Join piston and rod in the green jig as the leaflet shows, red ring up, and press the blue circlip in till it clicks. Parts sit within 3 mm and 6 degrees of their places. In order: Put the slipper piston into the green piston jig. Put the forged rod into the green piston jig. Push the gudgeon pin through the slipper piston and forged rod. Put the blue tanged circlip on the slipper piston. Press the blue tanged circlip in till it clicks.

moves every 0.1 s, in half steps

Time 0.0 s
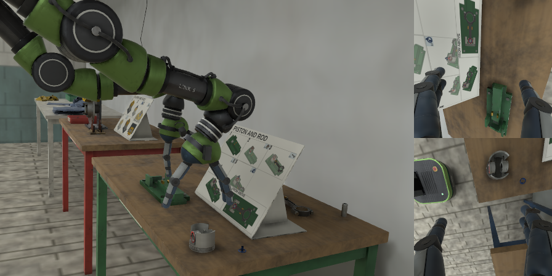C509 R500569455500600500593500536126t500425646i512574647m488574647e446484418 L490566537545588517418548469126t500575645i512426647m488426647e398503502

R495496496 L497498499
B501500504
B505499513
L499498498 B511497526
B516496539
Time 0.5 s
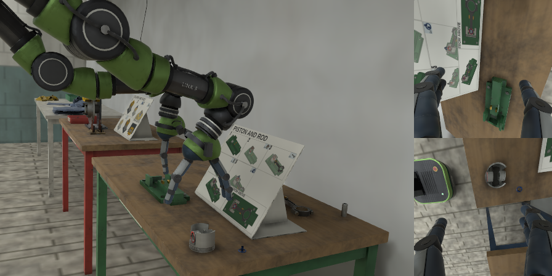C509 R500568461500600500592500539126t500425646i512574647m488574647e449483423 L487565543544588519419548465126t500575645i512426647m488426647e398503504

B520496551
B524495560
B528495567
B529495573
B530495575
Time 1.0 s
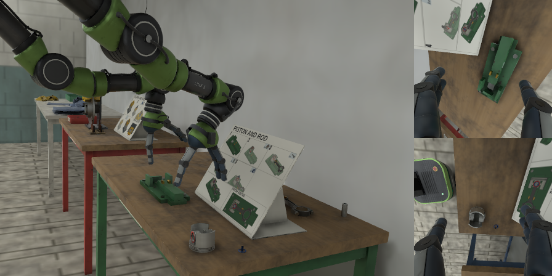C509 R499569505500600500579500562126t500425646i512574647m488574647e459483451 L466566581537588529431548446126t500575645i512426647m488426647e390503518

B530494575
B529494573
B527495569
B525496561
B521496552
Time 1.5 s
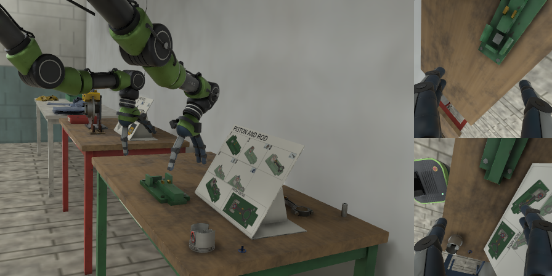C509 R488569544500600500562500579126t500425646i512574647m488574647e461483485 L438566609530588537446548431126t500575645i512426647m488426647e377503532

B516496541
L497496495 B511497529
B506499515
hold
hold
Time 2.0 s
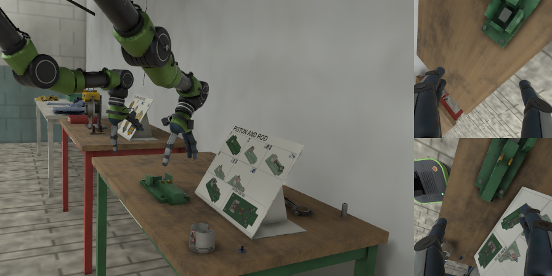C509 R481569558500600500554500584126t500425646i512574647m488574647e460483497 L425566618526588540452548426126t500575645i512426647m488426647e372503535

hold
hold
hold
hold
hold
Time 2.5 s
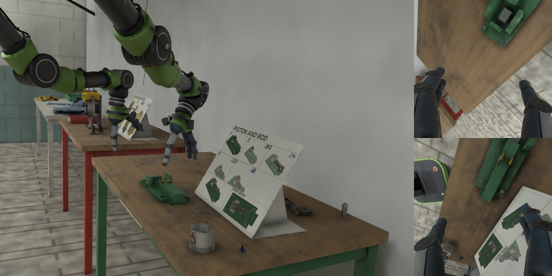C509 R481569558500600500554500584126t500425646i512574647m488574647e460483497 L426566618526588540452548426126t500575645i512426647m488426647e372503536

hold
hold
R517522479502486492500t500508500i500492500m500492500
R538546463503474483500t500512500i500488500m500488500
R552562448504464478500t500511500i500489500m500489500
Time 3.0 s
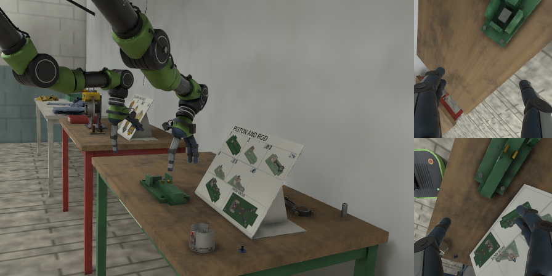C509 R485574555505600501547497588112t500435646i512564647m488564647e460485495 L426566618526588540452548426126t500575645i512426647m488426647e372503536

R555562439503460476500t500510499i500490499m500490499
R552554431503458476500t500511500i500489500m500489500
R548546422502458474500t500502500i500499500m500499500
R543536410500458476500t500514501i500490501m500490501
R536526399499458474500t500502500i500500499m500500499
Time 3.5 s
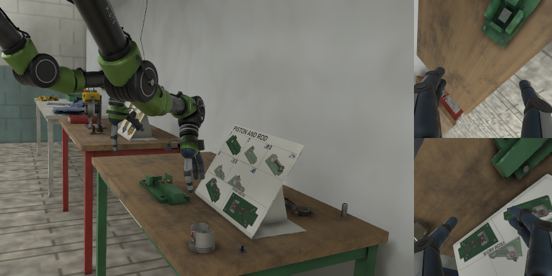C509 R496584540520598507518490598087t500448646i512552647m488552647e455505478 L426566618526588540452548426126t500575645i512426647m488426647e372503536

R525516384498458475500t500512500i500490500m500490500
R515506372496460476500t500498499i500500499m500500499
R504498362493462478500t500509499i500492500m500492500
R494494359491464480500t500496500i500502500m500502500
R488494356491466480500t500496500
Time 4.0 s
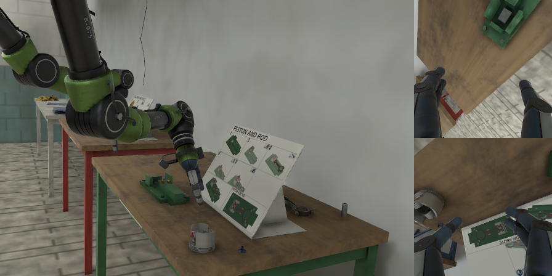C509 R499585514533594511488492599079t500452646i512548647m488548647e443523450 L426566618526588540452548426126t500575645i512426647m488426647e372503536

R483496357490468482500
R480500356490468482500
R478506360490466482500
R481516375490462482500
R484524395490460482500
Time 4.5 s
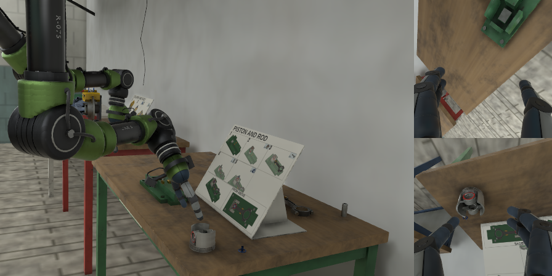C509 R496586486541590515463502593085t500448646i512550647m488550647e429528420 L426566618526588540452548426126t500575645i512426647m488426647e372503536

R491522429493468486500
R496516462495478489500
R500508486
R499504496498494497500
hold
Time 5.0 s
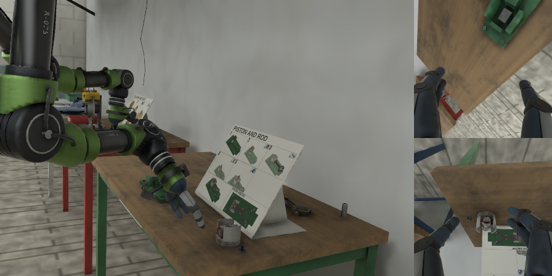C509 R495589479544588517451507587085t500448646i512550647m488550647e423527409 L426566618526588540452548426126t500575645i512426647m488426647e372503536

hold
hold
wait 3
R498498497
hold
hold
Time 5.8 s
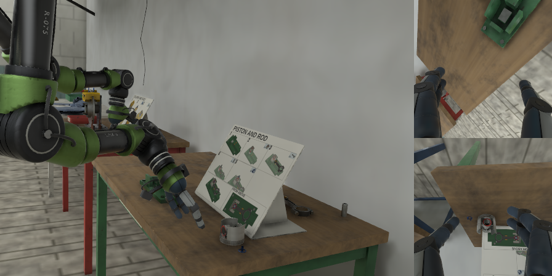C509 R495589479544588517451507587085t500448646i512550647m488550647e423527408 L426566618526588540452548426126t500575645i512426647m488426647e372503536

hold
hold
R513488508507502486500
R528480520514502471500
R548488532516502460500
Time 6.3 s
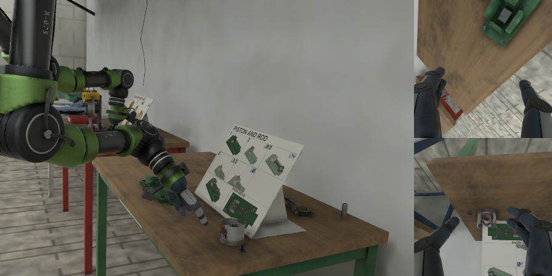C509 R497587480550585519452508588085t500448646i512550647m488550647e423527408 L426566618526588540452548426126t500575645i512426647m488426647e372503536

R562506542518500454500
R573526547518500452500
R572540546518500454500
R557536534514498464500
R535528520509498474500
